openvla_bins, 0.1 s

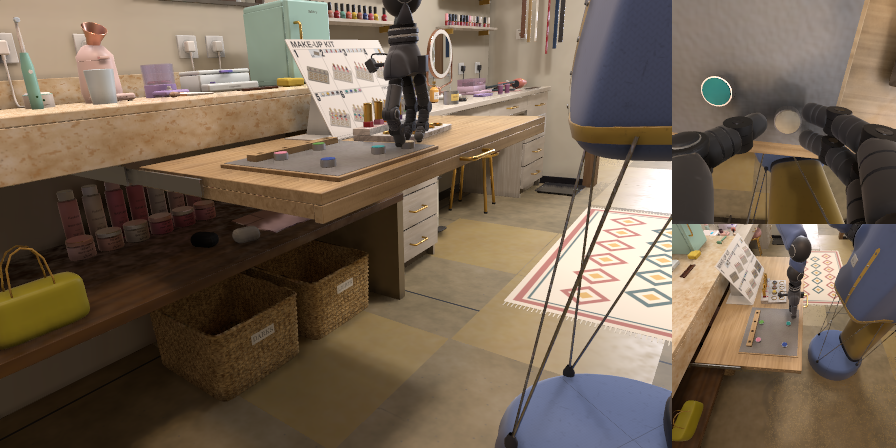R 148 -189 981, 8 94 33, 58 -31 75, 33, tips 0 -29 176, 15 27 178, -15 27 178. Base. Camera 987, -7 -95 -31

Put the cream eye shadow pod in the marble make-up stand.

128 129 128 128 128 128 57 128 128 128 128 128 128 128 128 128 128 128 128
